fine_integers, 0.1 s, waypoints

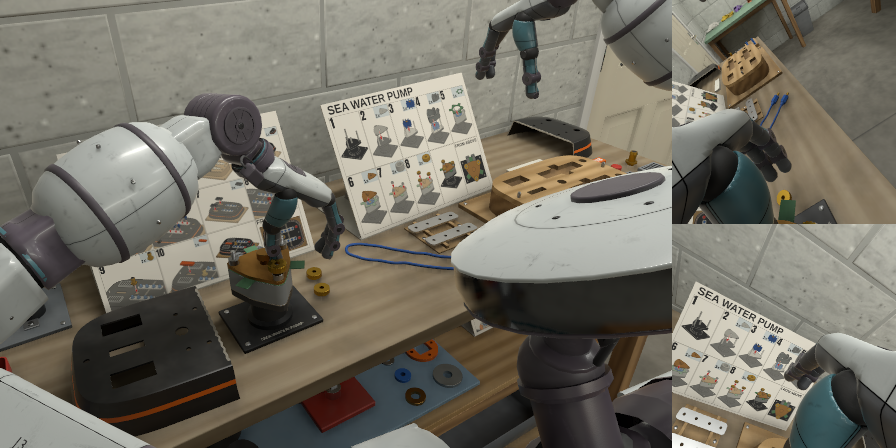R 753 -379 343, 0 0 -100, 100 0 0, 119, tips 21 -12 152, 30 128 154, 6 128 154. L 642 80 147, -2 7 -100, -13 99 8, 63, tips 14 -15 153, 34 -98 154, 9 -98 154. Camera -56 305 632, 80 -33 -51, -39 -92 -2
75265,-37872,34333,22171,22239,0,11900,2142,-1201,15221,3034,12817,15407,582,12827,15430,64194,8017,14709,2077,-31195,-1190,6268,1427,-1527,15270,3358,-9848,15421,933,-9821,15412

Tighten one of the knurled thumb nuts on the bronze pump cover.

75178,-37965,34372,22115,22227,-9,11900,2157,-1222,15187,3027,12753,15467,586,12806,15432,61958,7879,14709,1604,-31280,-1104,5604,2497,-2324,15316,3356,-9854,15418,943,-9811,15397
